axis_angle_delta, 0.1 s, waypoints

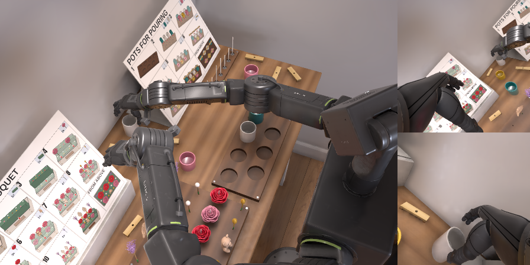R 760 -162 880, 20 0 -98, 98 1 20, 67, tips 13 0 105, 20 79 105, 6 79 105, -8 33 55, -18 32 50. L 542 119 1132, 0 0 -100, -99 17 0, 81, tips 13 10 103, 18 -89 104, 3 -90 105, -11 -90 102, -24 -88 86. Base. Camera 148 532 1993, 27 -53 -81, -91 -41 -4

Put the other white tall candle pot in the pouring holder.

right position: 0.0 -0.3 -1.9; gripper: 6.8; thumb: 0.0 0.0 0.0; index: 0.1 0.0 0.0; middle: 0.0 0.0 0.0; ring: 0.0 0.0 0.0; little: 0.0 0.0 0.0
left position: 0.0 0.0 0.0
base: 0.0 0.0 0.0
